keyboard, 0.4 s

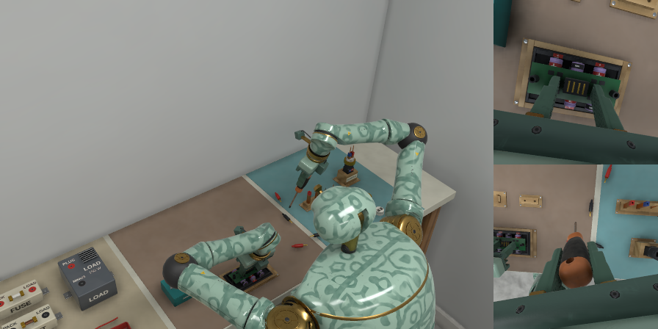R 211 1098 1342, -20 96 20, 61 -4 79, 33. L 39 1324 1165, -20 94 28, 81 0 58, 44. Base. Camera 1373, 1 61 79, 100 -2 0

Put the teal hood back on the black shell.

R> x33 L> a22 r37 s6 k1 z29
